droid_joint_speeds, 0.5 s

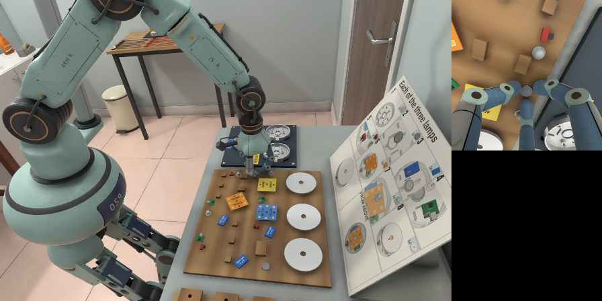R joints -13 37 102 -3 33 -64, 469 114 23, -1 0 -100, 18 98 0, 19, tips 0 -17 147, 15 9 147, -16 9 147. Torso joints 264. Base. Camera 582 -529 617, -23 76 -61, 97 18 -14

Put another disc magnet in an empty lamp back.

[0.00, 0.00, 0.00, 0.00, 0.00, 0.00, 1.00, 0.000, 0.019, -0.001, -0.014, -0.008, 0.001, 0.013, -0.007, 0.001, 0.000, 0.000, 0.000, 0.000]
